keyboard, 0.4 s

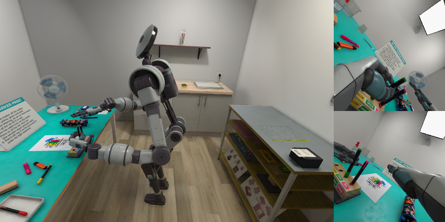R -658 707 1229, -40 89 -23, -81 -46 -37, 36, tips 73 128 92, 38 178 119, 6 189 126. L -627 688 1017, -34 0 94, 94 -3 34, 7, tips 21 -43 153, 33 -71 154, 9 -71 154. Base. Camera 810, 2 42 91, 100 -5 0

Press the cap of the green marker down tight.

R> a4 f2 s72 x1 L> f14 x7
